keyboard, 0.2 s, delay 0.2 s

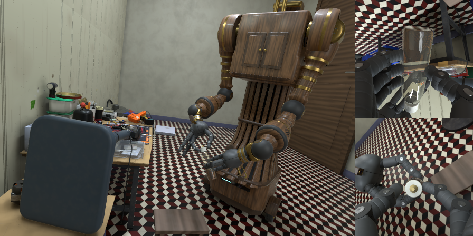R 160 296 866, 18 54 -82, -85 50 15, 28, tips 0 -26 145, 23 103 129, 0 19 146, -23 102 129. L 196 358 826, -68 59 44, -61 -13 -78, 29, tips 0 25 144, 23 -22 145, 0 -22 145, -23 -22 145. Camera 731, 3 20 98, 99 -15 0

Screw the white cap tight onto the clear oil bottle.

R> x6 thumb 0 3 0 L> x15
